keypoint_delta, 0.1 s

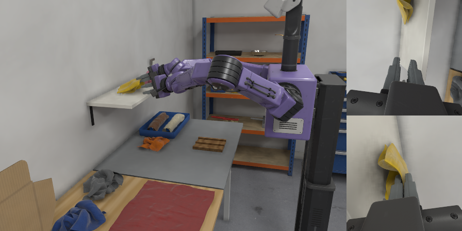R -187 319 1547, -92 33 20, -32 -95 7, 6. L -135 319 1326, -75 26 61, 21 96 -16, 18. Base. Camera 732, -1 32 95, 100 3 0

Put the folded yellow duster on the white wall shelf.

R508509499499494503502503503 L500500500 B500500500
